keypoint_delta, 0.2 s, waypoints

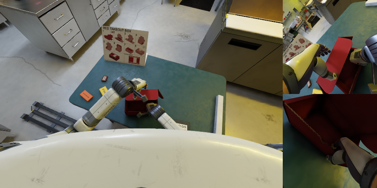R 62 794 255, 4 98 -19, -19 19 96, 0, tips 16 39 124, 22 52 125, 4 50 123, -12 47 120, -27 51 109. L -6 587 324, 1 100 2, -57 2 -82, 82, tips 15 4 122, 21 -93 125, 4 -93 125, -13 -94 122, -27 -94 108. Base. Head 0 62. Camera 1562, 0 88 47, 100 0 0

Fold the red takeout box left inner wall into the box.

R500505499501500499501501499t502528487i498486494m500498499r500498499l500500500 L495517506513503511504494506t505498501i500500500m500500500r500500500l500498500 B500500500
